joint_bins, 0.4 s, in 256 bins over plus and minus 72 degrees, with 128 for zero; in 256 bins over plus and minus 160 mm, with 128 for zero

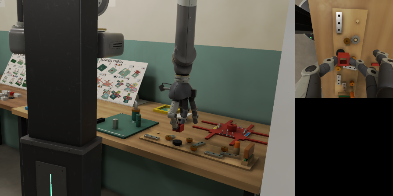R joints 51 52 0 127 15 1 -50, 295 -292 899, 0 0 -100, 96 -27 0, 30, tips 0 -29 176, 30 95 176, 0 24 178, -30 95 176. Torso joints 974. Base. Camera -848 -532 1267, 92 31 -22, 33 -94 5

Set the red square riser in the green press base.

113 125 134 143 140 114 142 26 128 128 128 128 128 128 128 128 128 128 128 128 128 128 128 128
